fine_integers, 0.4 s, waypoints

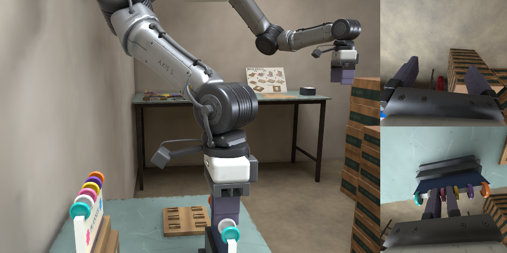R 62 -644 140, 0 0 -100, -19 98 0, 14. L 485 83 302, 0 0 -100, 0 100 0, 94. Base. Camera 50 -1130 387, -8 97 -21, 100 9 -1
6192,-64420,13985,-2975,31227,-25,1432,48507,8334,30185,4,-31413,-4,9400,0,0,0

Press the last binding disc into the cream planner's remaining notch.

6217,-64687,16711,-2784,31239,31,1432,48495,8334,30177,0,-31410,-2,9400,4,-5,2
